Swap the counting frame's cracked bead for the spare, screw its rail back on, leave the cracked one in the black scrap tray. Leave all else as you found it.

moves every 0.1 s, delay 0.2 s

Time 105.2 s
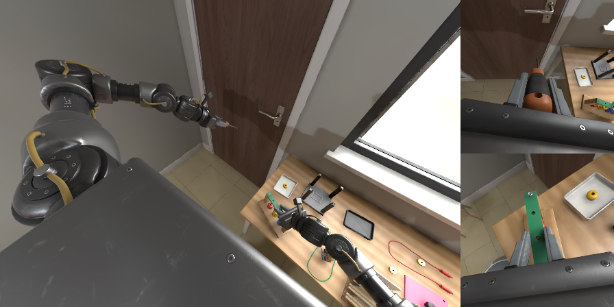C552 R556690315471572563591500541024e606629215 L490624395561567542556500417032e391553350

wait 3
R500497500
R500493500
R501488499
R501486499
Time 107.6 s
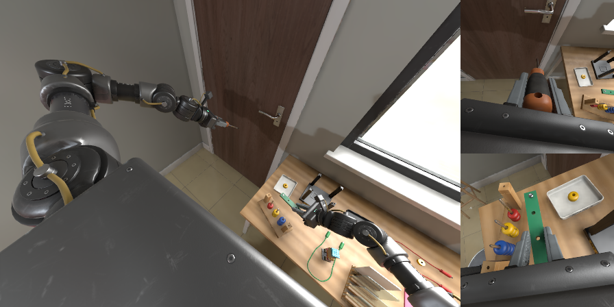C552 R578693316457572555579500562024e617618220 L490624395561567542556500417032e391553350

R511539500500497499500
R508528500
R504520500
R502514499e492500513
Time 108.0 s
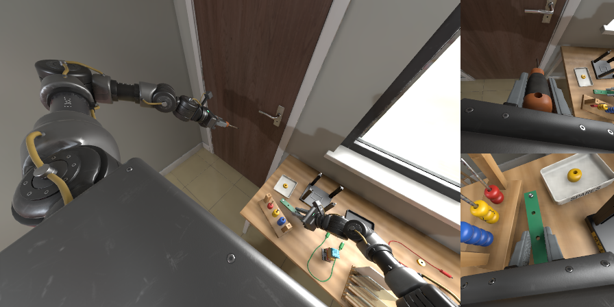C552 R583710317454571552575500566024e609620230 L490624395561567542556500417032e391553350

R500510500
hold
R500502500
hold
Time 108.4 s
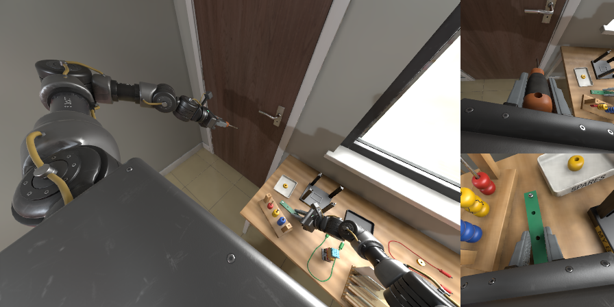C552 R584716317454572552575500566024e605621236 L490625395561567542556500417032e391553350

hold
R500500499500500500512
hold
hold
hold
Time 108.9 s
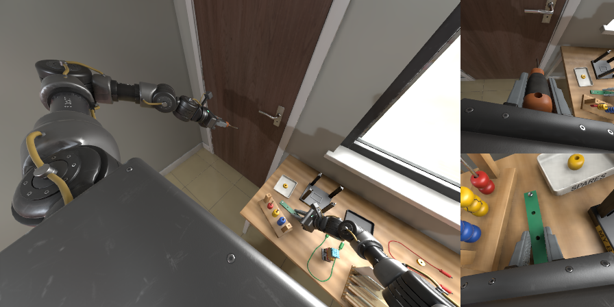C552 R584716317454572552575500566024e605621236 L490625395561567542556500417032e391553350

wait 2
R500494500
R499487500
R499476500499500500500
R497467499498500500500
